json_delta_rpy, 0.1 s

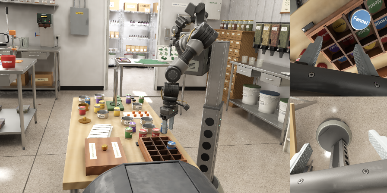R 319 -380 382, 0 0 -100, -48 -88 0, 110. L 9 669 116, 0 0 -100, 15 99 0, 60. Base. Camera -357 1881 625, 37 -89 -26, -92 -40 6

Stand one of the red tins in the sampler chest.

{"left": {"position": {"x": 15.2, "y": -15.7, "z": -0.4}}}
